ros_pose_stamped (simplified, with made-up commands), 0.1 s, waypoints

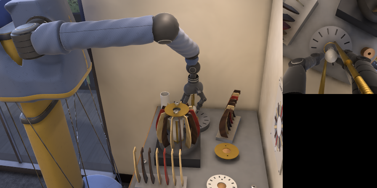R 748 130 113, 0 0 -100, -94 -35 0, 34, tips 0 -27 176, 15 29 178, -15 29 178. Base. Camera 760 -1311 1071, -18 84 -51, 98 16 -10
pose: {position: {x: 0.7478, y: 0.1297, z: 0.1130}, orientation: {x: -0.820, y: 0.572, z: 0.001, w: 0.001}}
gripper: {position: 0.0340}
thumb: {thumb_x: 0.0000, thumb_y: -0.0274, thumb_z: 0.1760}
index: {index_x: 0.0152, index_y: 0.0294, index_z: 0.1780}
middle: {middle_x: -0.0152, middle_y: 0.0289, middle_z: 0.1778}
base: {forward: 0.0000, left: 0.0000, turn_left: 0.000}

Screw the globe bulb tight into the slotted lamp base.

pose: {position: {x: 0.7476, y: 0.1299, z: 0.1133}, orientation: {x: -0.741, y: 0.672, z: 0.002, w: 0.002}}
gripper: {position: 0.0310}
thumb: {thumb_x: 0.0000, thumb_y: -0.0247, thumb_z: 0.1754}
index: {index_x: 0.0152, index_y: 0.0262, index_z: 0.1780}
middle: {middle_x: -0.0152, middle_y: 0.0267, middle_z: 0.1773}
base: {forward: -0.0004, left: 0.0005, turn_left: -0.001}
